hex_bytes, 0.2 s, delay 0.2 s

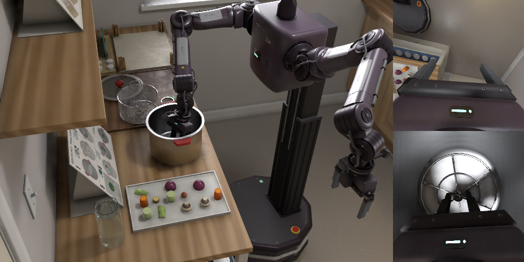R -79 1236 1382, -19 96 -18, -67 0 75, 37. L 440 945 825, 0 100 0, 37 0 -93, 110. Base. Camera 1263, 0 64 77, 100 -1 0

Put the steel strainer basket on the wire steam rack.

7FE7FD7E2800800800AA8800800800800800800000800800800
